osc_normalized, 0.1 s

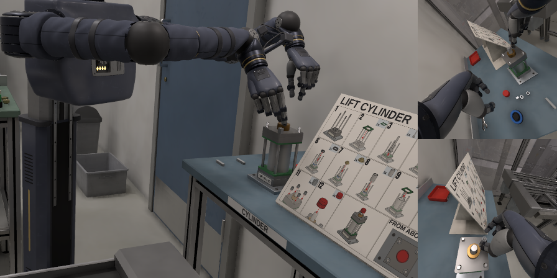R 602 112 186, 32 25 -91, 62 -79 0, 11, tips 15 28 124, 16 65 125, 6 44 75, -10 40 66, -22 39 60. L 544 330 216, 0 0 -100, -87 50 0, 12, tips 15 -28 124, 15 -66 126, 7 -43 74, -10 -40 66, -22 -39 59. Base. Camera 1055 -956 427, -51 82 -26, 84 54 9

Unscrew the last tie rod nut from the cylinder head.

[0.002, 0.000, -0.013, 0.000, 0.000, 0.000, 0.76, 0.000, 0.000, 0.000, 0.000, 0.000, 0.000, 0.000, 0.000, 0.000, 0.000, 0.000, 0.000, 0.000, 0.000, 0.000, 0.000, 0.000, 0.000, 0.000, 0.000, 0.000, 0.75, 0.000, 0.000, 0.000, 0.000, 0.000, 0.000, 0.000, 0.000, 0.000, 0.000, 0.000, 0.000, 0.000, 0.000, 0.000, 0.000, 0.000, 0.000]
